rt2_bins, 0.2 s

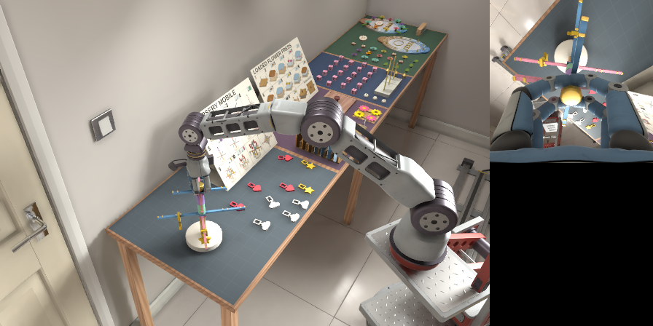R 818 -459 1030, 0 0 -100, -13 -99 0, 0, tips 18 -6 130, 18 4 131, -18 5 131, -18 -5 131. Base. Camera 1164 559 2047, -34 -68 -64, -89 45 0

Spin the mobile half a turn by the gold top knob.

0 130 129 128 128 128 75 255 128 128 128 128 128 128 128 128 128 128 128 128 128 128 128
